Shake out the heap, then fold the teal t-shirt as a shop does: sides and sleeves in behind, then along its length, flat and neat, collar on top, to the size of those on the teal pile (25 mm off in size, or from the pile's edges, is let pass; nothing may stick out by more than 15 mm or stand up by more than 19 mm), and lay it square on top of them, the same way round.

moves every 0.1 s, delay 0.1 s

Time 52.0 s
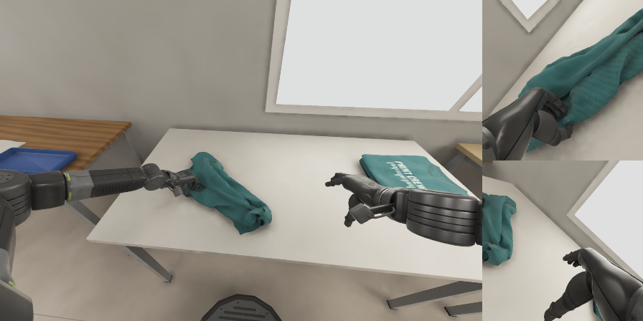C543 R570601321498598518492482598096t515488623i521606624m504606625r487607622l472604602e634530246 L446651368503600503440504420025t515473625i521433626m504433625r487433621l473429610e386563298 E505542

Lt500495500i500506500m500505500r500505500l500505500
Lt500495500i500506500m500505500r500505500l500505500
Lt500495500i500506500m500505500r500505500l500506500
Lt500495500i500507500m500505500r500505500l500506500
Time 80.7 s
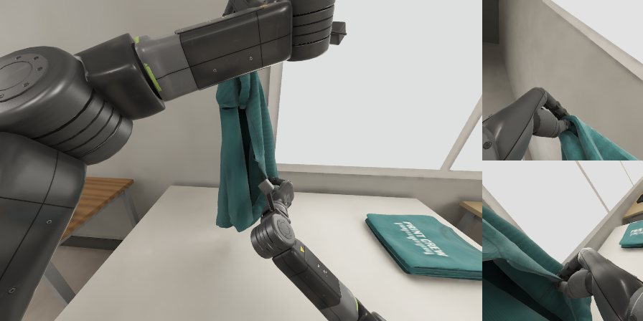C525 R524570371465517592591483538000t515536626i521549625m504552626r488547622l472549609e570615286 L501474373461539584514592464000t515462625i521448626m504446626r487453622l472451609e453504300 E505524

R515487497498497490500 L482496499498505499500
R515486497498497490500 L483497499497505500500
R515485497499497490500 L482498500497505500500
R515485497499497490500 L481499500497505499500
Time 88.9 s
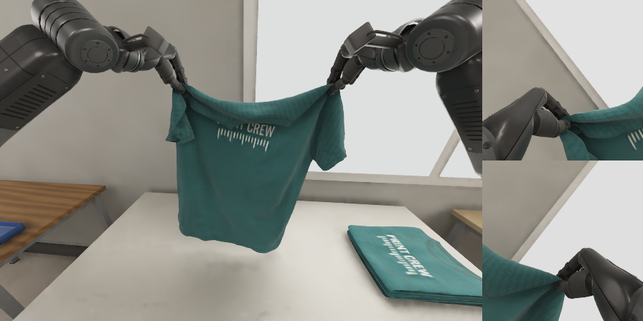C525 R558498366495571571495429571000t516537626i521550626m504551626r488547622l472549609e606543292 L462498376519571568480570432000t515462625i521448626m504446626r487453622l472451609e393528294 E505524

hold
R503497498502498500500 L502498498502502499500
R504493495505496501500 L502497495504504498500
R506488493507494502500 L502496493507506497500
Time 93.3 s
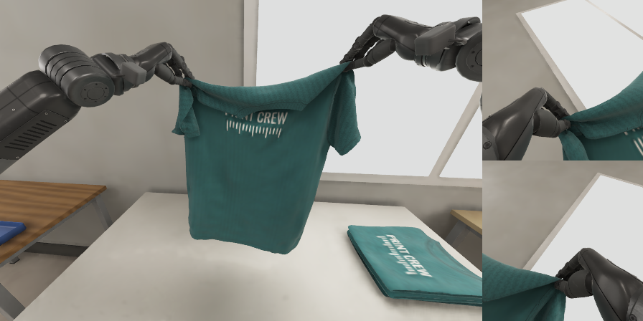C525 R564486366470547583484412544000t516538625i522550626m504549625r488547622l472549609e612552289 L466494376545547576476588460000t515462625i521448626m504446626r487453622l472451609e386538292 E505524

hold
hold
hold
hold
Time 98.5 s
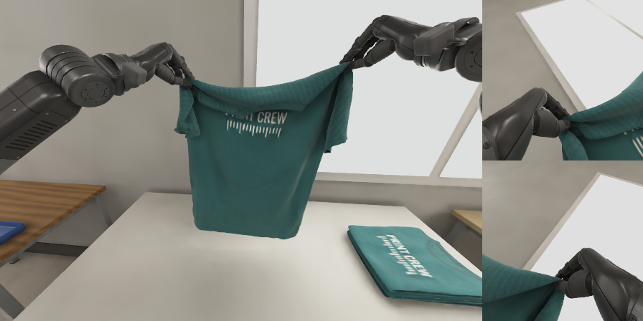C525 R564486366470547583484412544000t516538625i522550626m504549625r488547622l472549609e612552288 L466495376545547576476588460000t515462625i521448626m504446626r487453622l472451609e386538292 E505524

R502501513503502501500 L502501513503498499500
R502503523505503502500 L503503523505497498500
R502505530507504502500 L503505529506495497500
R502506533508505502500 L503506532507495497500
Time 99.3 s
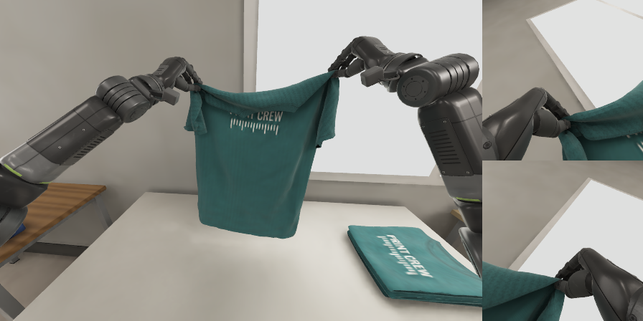C525 R566489386477534591491406533000t516538625i522550626m504549625r488547622l472549609e605559294 L468498394540534585485594470000t515462625i521448626m504446626r487453622l472451609e395547302 E505524

R503510532509505502500 L504509532507495497500
R502510532508505502500 L504510532507495497500
R503510532507505502500 L503510531507494497500
R502510532506505501500 L503510530506495498500
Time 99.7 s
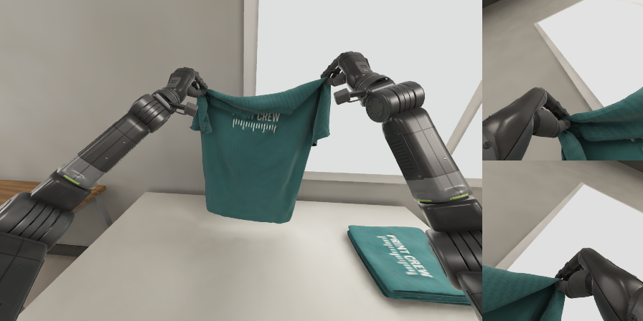C525 R567493399483523596495403522000t516538625i522550626m504549625r488547622l472549609e598564299 L470501408536524590491597478000t515462625i521447626m504446626r487453622l472451609e406556310 E505524

R503510532505505501500 L503510530505495498500
R502510531505505501500 L504510530505495499500
R502512530505505501500 L505512530505495499500
R502517526505506501500 L504515528506495498500
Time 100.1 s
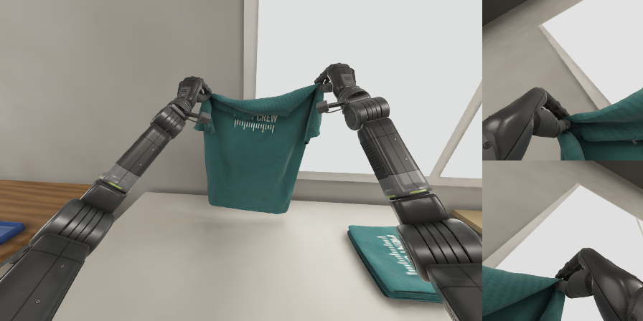C525 R568497413489516598498401515000t516539625i522550626m504549625r488547622l472549609e588564303 L471506421530516594495599484000t515462625i521447626m504446626r487453622l472451609e420564316 E505524

R501522519505506500500 L504520524505494498500
R499527503502504500500 L502526509502495499500
R499527488498502500500 L500527493499497500500
R499525476496501500500 L497525480498499501500e481527491
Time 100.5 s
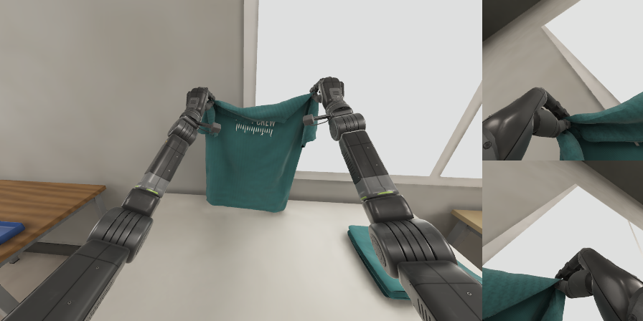C525 R569506420495510599499401510000t516539625i522551626m504549625r488547622l472549609e578569306 L472513430524511596498599489000t515462625i521447626m504446626r487453622l472451609e437573318 E505524

R497523472497500500500 L497522475497500501500
R497523472497500500500 L497522474496500501500
R497523474496500500500 L498523474496500501500
R498523474496500500500 L498523474496500501500
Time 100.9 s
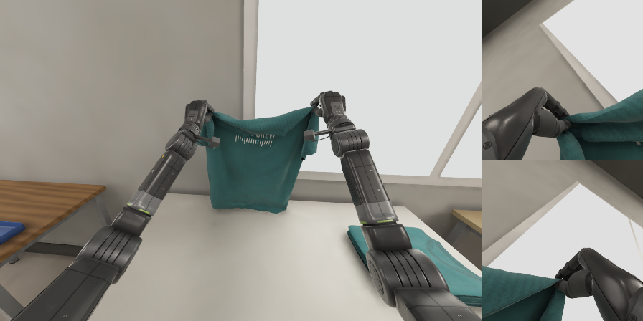C525 R568517411496515599500401515000t516539625i522551626m504549625r488547622l472549609e580585302 L471524422523515596497599485000t515462625i521447626m504446626r487453622l472451609e428583314 E505524

R498523473496500500500 L498522474496500501500
R498522472497500500500e510525483 L498520473497500501500
R497521472497500499500e510523483 L498520472497500501500
R497520472497500499500e508522483 L498520472497501501500
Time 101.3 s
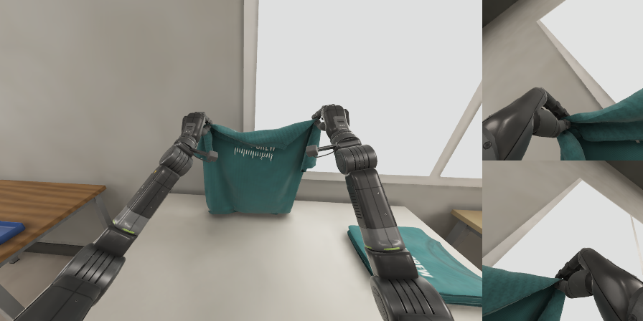C525 R568525402496520598500402520000t516539625i522551626m504549625r488547622l472549609e583596296 L470532413522520595496598481000t515462625i521447626m504446626r487453622l472451609e419591309 E505524

R498520471496499500500e506522482 L497519472496501501500
R497520471496499500500e506521482 L497519472496500501500
R497520471496500500500 L498519471497500501500
R498520471497500500500 L498519472497500501500
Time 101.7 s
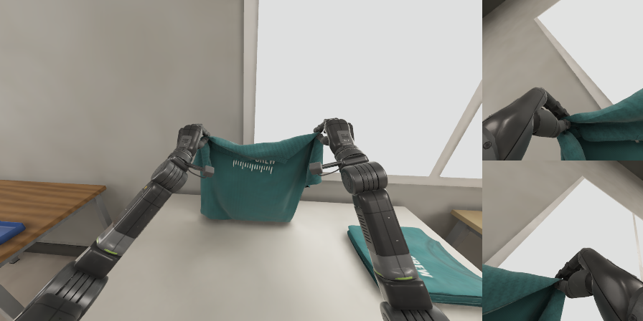C525 R566535390496525597499403525000t516539625i522551626m504549625r488547622l472549609e585606288 L469542401522525594494597475000t515462625i521448626m504446626r487453622l472451609e411597302 E505524

R498519471497500500500 L497518472497500501500
R498520472496500500500 L498519472496500501500
R497521472496500500500 L498520472496500501500
R498521472497500500500 L498520473497500501500e486509480
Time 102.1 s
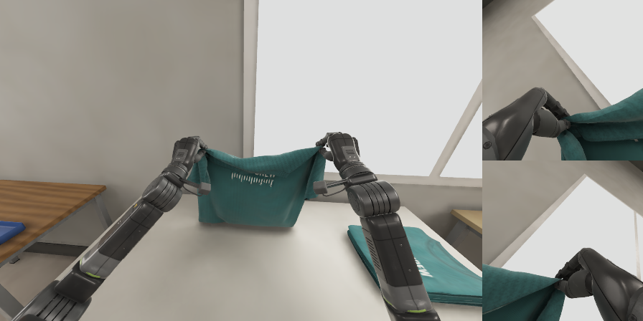C525 R565544379496530595499404530000t516539625i522551626m504549625r488547622l472549609e587614280 L468550390522530593493595471000t515462625i521448626m504446626r487453622l472451609e405602295 E505524

R498522472497500499500 L498521473497500501500e486509479
R498522472496500499500 L498521473497500501500e487509479
R497522472496500500500 L498521473496500500500
R498521473496500500500 L498521473496500500500
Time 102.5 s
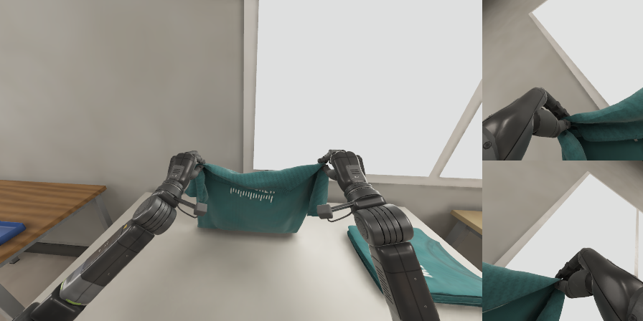C525 R564554368496534594498406534000t516539625i522551626m504549625r488547622l472549609e588621270 L467560380522534591492594467000t515462625i521448626m504446626r487453622l472451609e400607287 E505524

R498522473496500500500 L498521473497500501500
R498522473497500500500 L498521473497500501500
R498522473497500500500 L498521474497500501500
R498522473497500500500 L498522474496500501500
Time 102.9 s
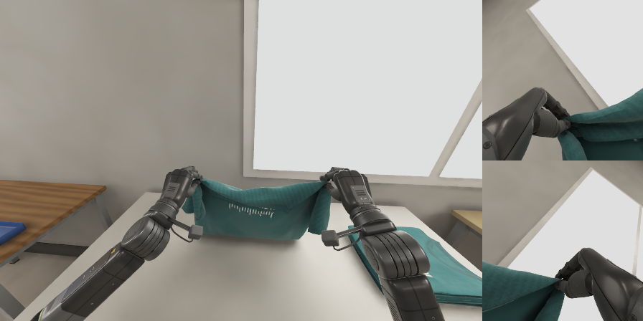C525 R563563357496539592499408539000t516539625i522551626m504549625r488547622l472549609e588627259 L466569369522538590491592463000t515462625i521448626m504446626r487453622l472451609e396611278 E505524

R498522474496500500500 L498521475497500501500e489504477
R498519478 L498518479497500501500
R499513484498500500500 L499513485498500501500
R499506492 L499507492
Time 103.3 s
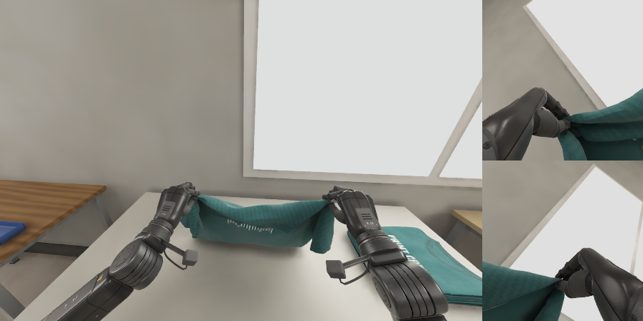C525 R562572348496542590499409542000t516539625i522551626m504549625r488547622l472549609e588632247 L465577360521542588490591459000t515462625i521448626m504446626r487453622l472451609e392613269 E505524

R500502498499500500500
hold
hold
hold
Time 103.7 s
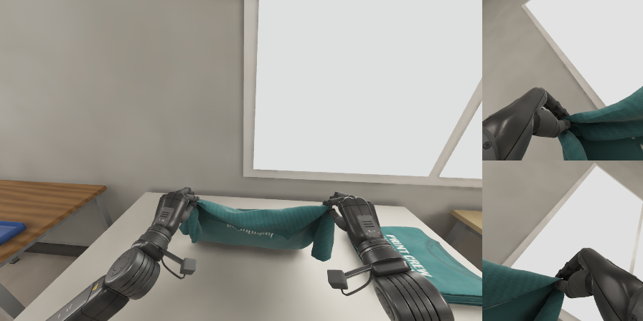C525 R562573345496543590499410543000t516539625i522551626m504549625r488547622l472549609e588632244 L465579358521543588490590458000t515462625i521448626m504446626r487453622l472451609e391613267 E505524

hold
hold
R500500501 L501500501
hold
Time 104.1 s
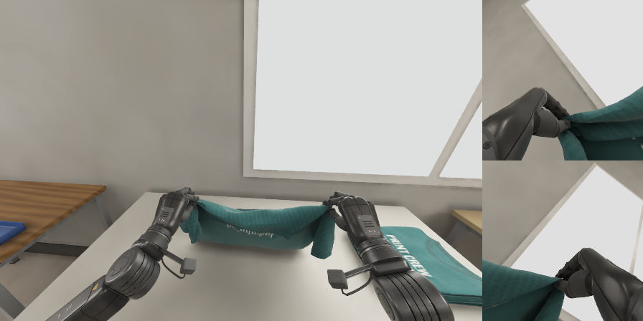C525 R562573345496543590499410543000t516539625i522551626m504549625r488547622l472549609e588632244 L465579358521543588490590458000t515462625i521448626m504446626r487453622l472451609e391613267 E505524

L501500501
hold
hold
hold
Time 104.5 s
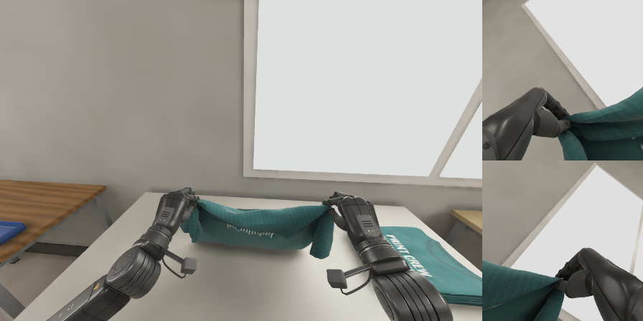C525 R562573346496543590498410543000t516539625i522551626m504549625r488547622l472549609e588632244 L465579358521543588490590458000t515462625i521448626m504446626r487453622l472451609e392613267 E505524

R501500500
R501500501 L500499501 B499500500
R501500503 L500499503 B498500500
R501499503 L500499504 B497500500
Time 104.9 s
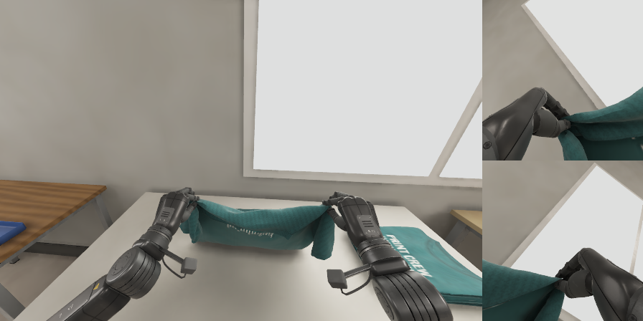C525 R562574346496543590499410543000t516539625i522551626m504549625r488547622l472549609e588632244 L465579358521543588490590458000t515462625i521448626m504446626r487453622l472451609e392613267 E505524

R501499504 L501499504 B495500500
R501499505 L501499505 B494500500
R501499506 L501499505 B493500500
R501499508 L501499507 B492500500
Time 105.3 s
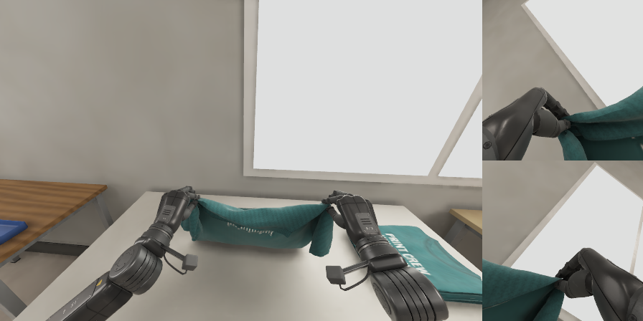C525 R562574348496544590499410544000t516539625i522551626m504549625r488547622l472549609e588632246 L465579360521544588490590458000t515462625i521448626m504446626r487453622l472451609e392613268 E505524

R501499509 L501499509 B492500500
R501499510 L501499510 B491500500
R501499511 L501499512 B489500500
R501499511 L502499511 B488500500
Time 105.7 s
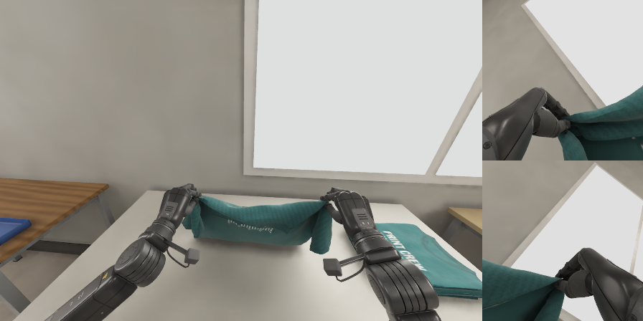C525 R562574351496544590499410544000t516539625i522551626m504549625r488547622l472549609e587631248 L465579364521544588490590458000t515462625i521448626m504446626r487453622l472451609e394614270 E505524

R501499511 L502498511 B488500500
R502499513 L502498512 B487500500
R502499515 L501500515 B486500500
R502499515 L501499515 B486500499
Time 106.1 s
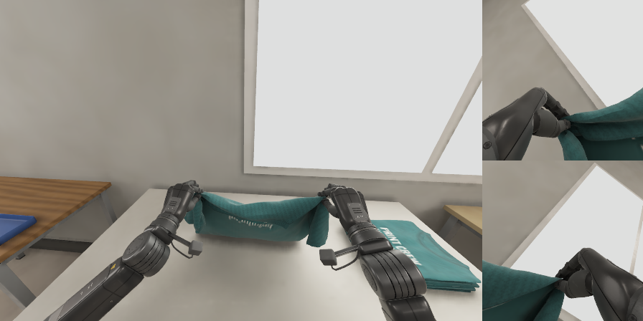C525 R563574356496543590499410543000t516539625i522551626m504549625r488547622l472549609e587630252 L466579368521543588490590458000t515462625i521448626m504446626r487453622l472451609e396614273 E505524

R502499515 L501499515 B485500499
R502499516 L502499516 B484500500
R501499516 L502499516 B484500500
R501499515 L502498515e504496511 B484500500
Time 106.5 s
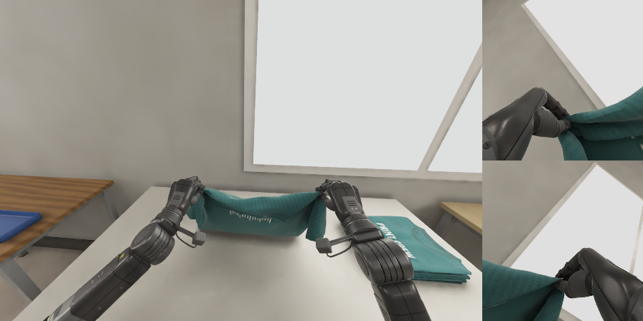C525 R564574363496544590499410544000t516539625i522551626m504549625r488547622l472549609e587629256 L466580375521544588490590458000t515462625i521448626m504446626r487453622l472451609e398613277 E505524

R502499517 L501499517 B483500500
R502499517 L501499517 B483500500
R502498516 L502499517 B483500500
R502499516 L502498517 B483500500
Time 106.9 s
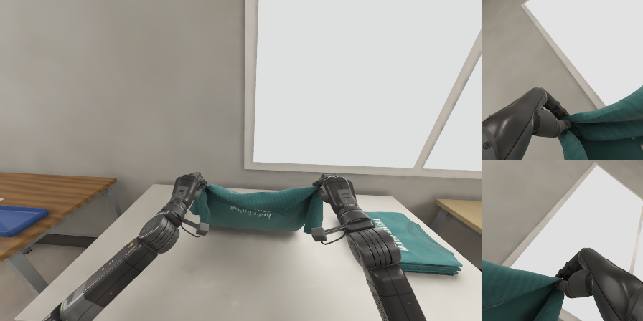C525 R564574370496544590499410544000t516539625i522551626m504549625r488547622l472549609e586627261 L467579382521544588490590458000t515462625i521448626m504446626r487453622l472451609e401612281 E505524

R502499517 L502499517 B483500500
R502499517 L501498516 B483500500
R502498517 L501499516 B484500500
R502499517 L502498516 B484500500
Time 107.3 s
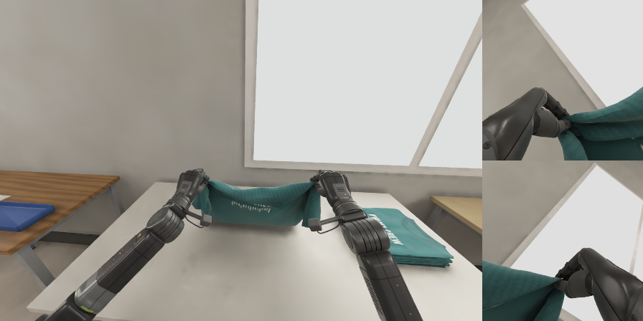C525 R565574377496544590498410544000t516539625i522551626m504549625r488547622l472549609e586625266 L468579390521544588490590458000t515462625i521448626m504446626r487453622l472451609e404611285 E505524

R501499516 L502499516 B484500500
R501499515 L502498516 B483500500
R501498514 L501498515 B484500500
R502498514 L501498514500500500500 B485500499
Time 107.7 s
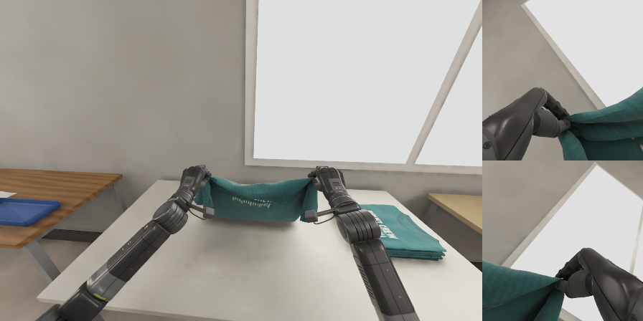C525 R565574384496544590499410544000t516539625i522551626m504549625r488547622l472549609e585622270 L469579396521544587490590458000t515462625i521448626m504446626r487453622l472451609e407610289 E505524

R502499514 L502499514 B486500499
R502499514 L502499514 B486500500
R501499513 L501499513 B487500500
R501498511 L501498511 B488500500
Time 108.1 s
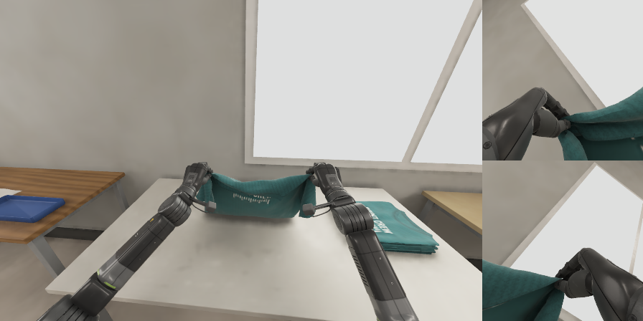C525 R566574390496544590499410544000t516539625i522551626m504549625r488547622l472549609e584620274 L469579403521544587490590457000t515462625i521448626m504446626r487453622l472451609e411609293 E505524

R501498511 L501498510 B489500500
R501499510 L501499510 B489500500
R501499509 L500499509e503495506 B490500500
R501498507 L501498507 B492500500
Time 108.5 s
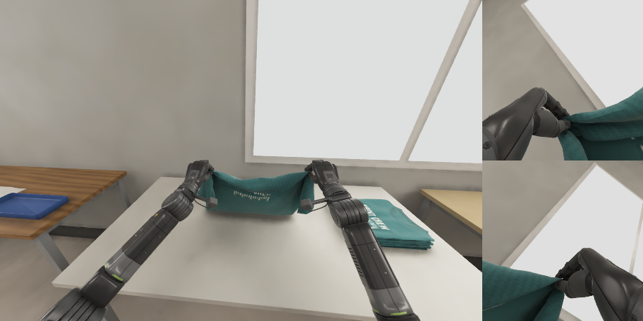C525 R566574395496544590499410544000t516539625i522551626m504549625r488547622l472549609e584618278 L470580408521544587490590457000t515462625i521448626m504446626r487453622l472451609e413608295 E505524

R501498506 L500498506 B493500500
R501499507 L501499507 B493500500
R501499505 L501498505 B494500500
R501498503 L501498503 B496500500
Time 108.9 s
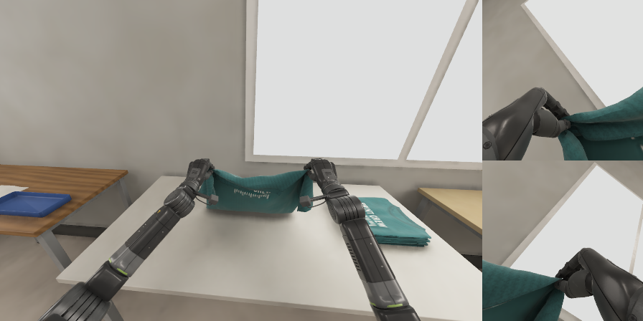C525 R567574398496544590498410544000t516539625i522551626m504549625r488547622l472549609e583616279 L470580411521544587490590457000t515462625i521448626m504446626r487453622l472451609e415606297 E505524

R500499502 L500499502 B497500500
R500499501 L500499502 B498500500
R500498500
hold
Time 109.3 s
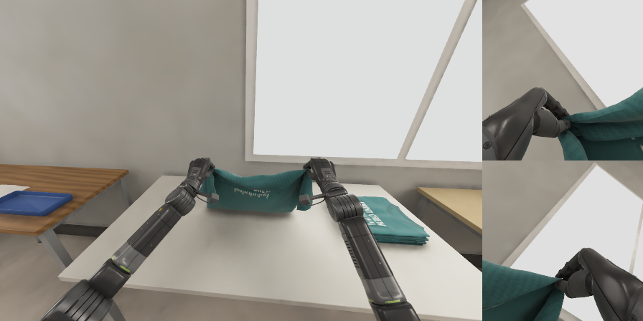C525 R567574400496544590499410544000t516539625i522551626m504549625r488547622l472549609e583615281 L470579413521544587490590457000t515462625i521448626m504446626r487453622l472451609e416606298 E505524

hold
hold
hold
E499504
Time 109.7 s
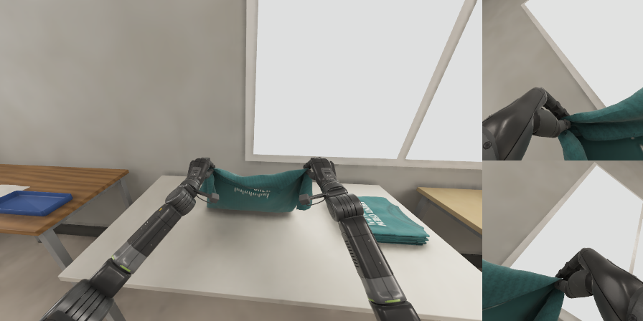C525 R567574400496544590499410544000t516539625i522551626m504549625r488547622l472549609e583615281 L470579413521544587490590457000t515462625i521448626m504446626r487453622l472451609e416606298 E505524

E494523
E487549
E482567
E482566
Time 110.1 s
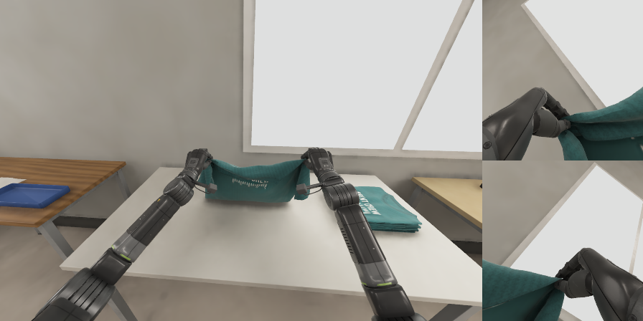C529 R563572402494544590498410543000t516539625i522551626m504549625r488547622l472549609e582614283 L466578412519544588491590457000t515462625i521448626m504446626r487453622l472451609e414604297 E504529

E487545
hold
hold
hold
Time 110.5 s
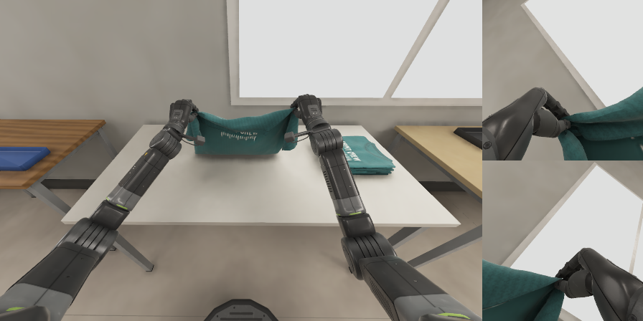C542 R552568408489544589495410543000t516539625i522551626m504549625r488547622l472549609e578610291 L455574412513544589493590457000t515462625i521448626m504446626r487453622l472451609e410600294 E500542

hold
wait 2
R500503495 L500502495
R500508490499501500500 L500506490499499500500
R499513483498501500500 L500512484498498500500
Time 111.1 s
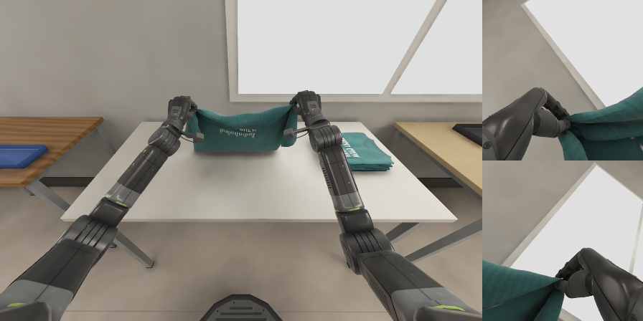C543 R552568408488544589495410543000t516539625i522551626m504549625r488547622l472549609e578610291 L454574412513544589494590457000t515462625i521448626m504446626r487453622l472451609e410600293 E500542

R499517478497502500500 L500515480497498501500
R499519476496502499500 L499518478497498501500
R499520477496502499500 L499518477497498500500
R499519477497502499500 L499518477496498500500
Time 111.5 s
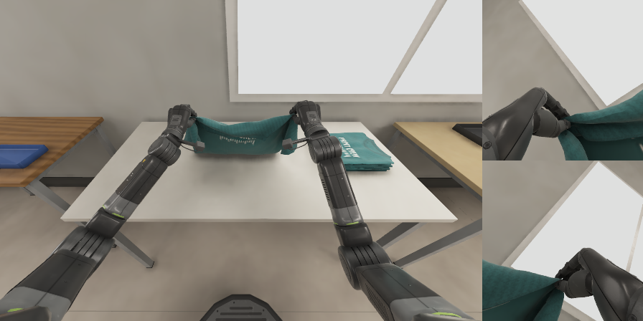C543 R551575401490547588495412547000t516539625i522551626m504549625r488547622l472549609e577616284 L454580405510547588494588453000t515462625i521448626m504446626r487453622l472451609e408605288 E500542

R499520476497502500500 L500518478496498500500
R499519476496502500500 L500517477497498501500
R500518476496502500500 L500517477497498501500e494509483
R500518476497502499500 L500516477497498501500e493507483
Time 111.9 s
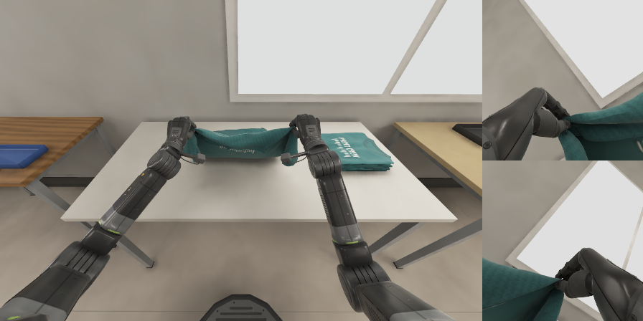C543 R551584391493551586496414551000t516539625i522551626m504549625r488547622l472549609e575622275 L453588396508551585496586449000t515462625i521448626m504446626r487453622l472451609e406610281 E500542

R500519475497502499500 L500517477496498500500
R499518475497502500500 L500516476496498500500
R500517475496501500500 L500516476497498500500
R500517475497501500500 L501516476497498501500
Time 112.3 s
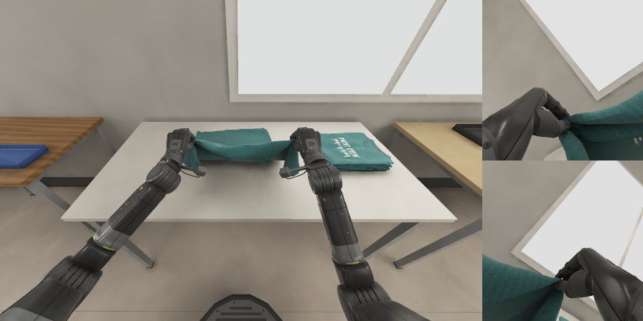C543 R551592382496555583497416555000t516539625i522551626m504549625r488547622l472549609e573627265 L453595387506555583497583445000t515462625i521448626m504446626r487453622l472451609e404613274 E500542

R501517475497501500500 L501516476497498500500
R500518474497502500500e505506473 L501516476497498500500
R500517474497502500500e509504474 L500516475497498500500
R500517474497501500500e504504472 L501515475497499501500
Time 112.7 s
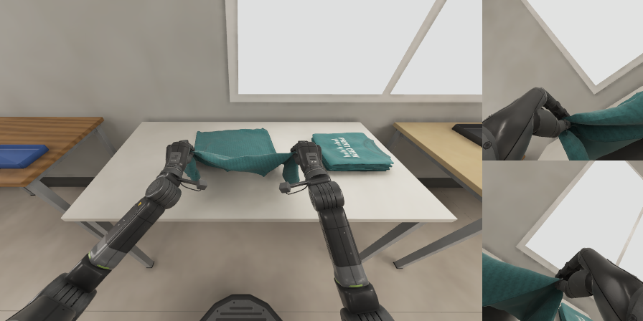C543 R551599372497559581498419559000t516539625i522551626m504549625r488547622l472549609e573631255 L453602378503559581498581441000t515462625i521448626m504446626r487453622l472451609e403617266 E500542

R500517474497501500500e498505471 L501515475497499501500
R500516474497501499500 L501514476497499500500
R500516474497502500500 L500514475497498500500e496503480
R500515474497502500500e498501470 L500513475497498500500
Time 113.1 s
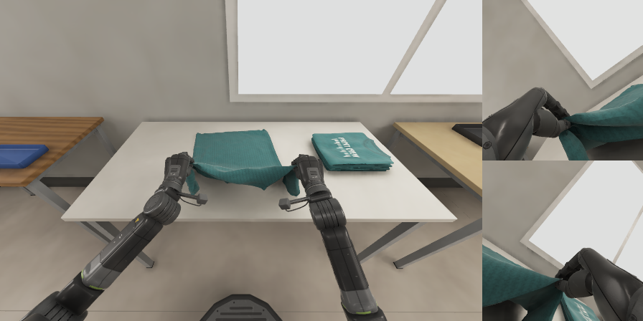C543 R551606362499562579499421562000t516539625i522551626m504549625r488547622l472549609e574632243 L453608368502562579499579438000t515462625i521448626m504446626r487453622l472451609e402619257 E500542

R500514474497501500500e506498471 L501513474497499500500
R500513473497500500500e509497471 L501511474497500500500
R501512472497500500500e505496469 L501509473497500500500
R500511472497500500500e501496468 L500509473497500500500
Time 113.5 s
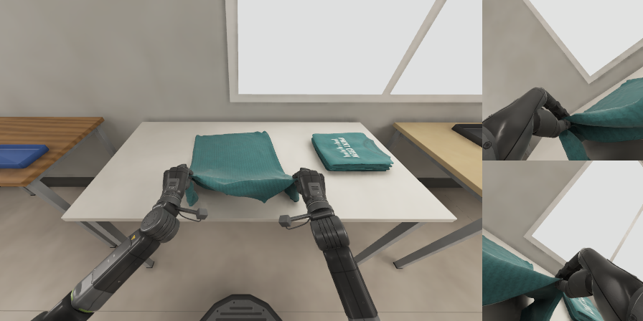C543 R551612351500565576500424565000t516539625i522551626m504549625r488547622l472549609e575632231 L453614358501565576500576435000t515462625i521448626m504446626r487453622l472451609e400620249 E500542

R500510472497500500500e499495467 L500509473497500500500
R500511472497500500500e498494467 L500510474496500500500
R501512473497500500500e498492467 L500511475
R501515475497500500500e496491467 L500515477497500501500
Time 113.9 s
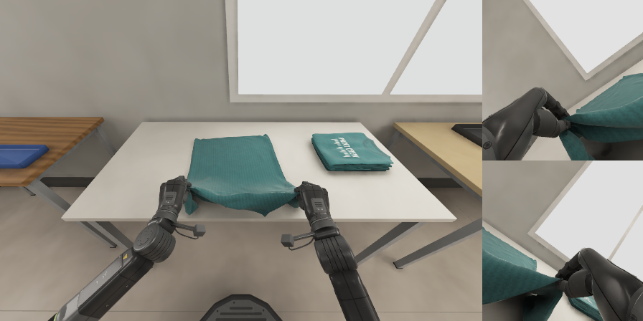C543 R550616340500568574500426568000t516539625i522551626m504549625r488547622l472549609e574630219 L453618347501568574500574432000t515462625i521448626m504446626r487453622l472451609e397619240 E500542

R501518477497500500500e495490468 L501518479497500500500
R500522479e497489470 L501522482
R500524481498500500500e499488473 L501524484498500500500
R500526485497500500500e495490477 L500525486498500501500
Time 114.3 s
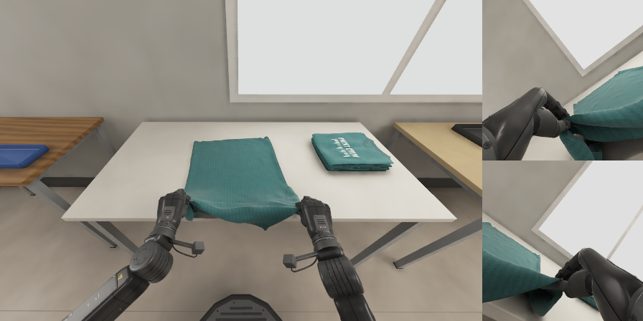C543 R551623330500570572500428570000t516540625i522551626m504549625r488547622l472549609e573626206 L453625338501570571500571430000t515462625i521448626m504446626r487453622l472451609e397618231 E500542

R501527488e489492480 L500526489498500500500
R501529490498500500500e486494483 L500527492498500500500
R500530492498500500500e485495486 L500528494498500500500
R500531494497500500500e485496490 L501528495497500500500
